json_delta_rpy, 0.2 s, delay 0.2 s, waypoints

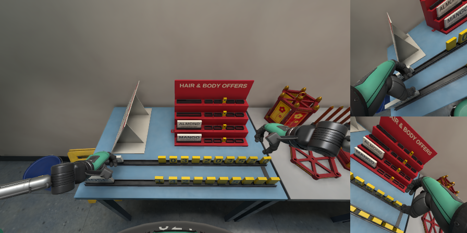R 378 -329 206, 1 0 -100, 100 0 1, 35, tips 15 22 124, 23 72 125, 6 72 125, -10 40 66, -21 39 60. L 333 262 94, 0 -8 -100, -100 1 0, 29, tips 15 -25 124, 24 -69 125, 6 -69 125, -10 -40 66, -22 -39 59. Base. Head 0 46. Camera 82 0 669, 70 0 -72, 0 -100 0

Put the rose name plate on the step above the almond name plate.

{"right": {"position": {"x": 0.6, "y": -0.3, "z": 0.5}, "rotation": {"roll": -0.1, "pitch": -0.4, "yaw": 0.2}, "thumb": {"thumb_x": 0.0, "thumb_y": -0.1, "thumb_z": 0.0}, "middle": {"middle_x": 0.8, "middle_y": -0.1, "middle_z": 0.0}, "ring": {"ring_x": 0.0, "ring_y": 0.1, "ring_z": -0.2}, "little": {"little_x": 0.2, "little_y": -0.4, "little_z": 0.5}}, "left": {"position": {"x": -17.6, "y": 70.0, "z": -12.0}, "rotation": {"roll": -1.0, "pitch": 0.6, "yaw": 0.1}, "grip": 0.31, "thumb": {"thumb_x": 0.0, "thumb_y": 0.3, "thumb_z": 0.0}, "index": {"index_x": 0.0, "index_y": -0.1, "index_z": 0.0}, "middle": {"middle_x": 0.0, "middle_y": -0.5, "middle_z": -0.1}, "ring": {"ring_x": 0.0, "ring_y": 0.1, "ring_z": 0.0}, "little": {"little_x": 0.4, "little_y": -0.5, "little_z": -0.4}}, "base": {"forward": 0.1, "left": -0.5, "turn_left": 0.0}}
